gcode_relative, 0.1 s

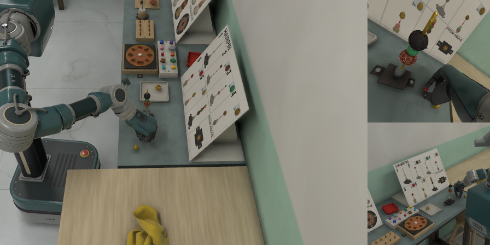R 480 -252 16, -1 0 -100, 100 -9 -1, 3, tips 15 32 125, 16 57 126, 6 44 65, -10 42 58, -22 41 52. Base. Camera 560 -1099 1069, 4 66 -75, 100 4 8

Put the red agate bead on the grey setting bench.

G91 G1 X0.0 Y0.0 Z0.0 A0.0 B0.0 C0.0 S2.0
M100 (thumb) -1.0 -5.0 1.0
M100 (index) -0.1 4.0 1.0
M100 (ring) 0.0 -1.8 0.8
